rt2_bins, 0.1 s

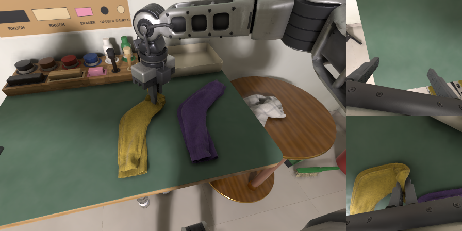R 491 -67 810, -2 3 -100, 54 -84 -4, 7. L 369 304 889, 23 -10 -97, -40 -91 0, 110. Base. Head -15 48. Camera 116 -20 1150, 65 -17 -74, -26 -97 0

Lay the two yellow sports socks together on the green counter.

0 128 129 129 121 123 128 245 128 128 128 128 128 128 0 128 128 128 128 128
